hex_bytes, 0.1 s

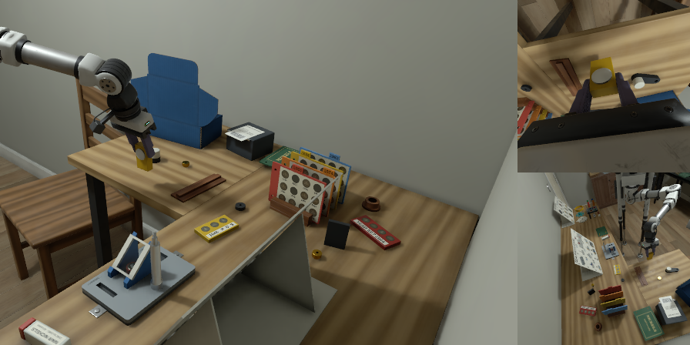R -265 492 984, 19 94 28, -85 1 52, 39. Base. Camera 606, 4 48 88, 100 -9 0

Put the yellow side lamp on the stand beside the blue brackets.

8AC6F57AB88B7517FDBB5800800800
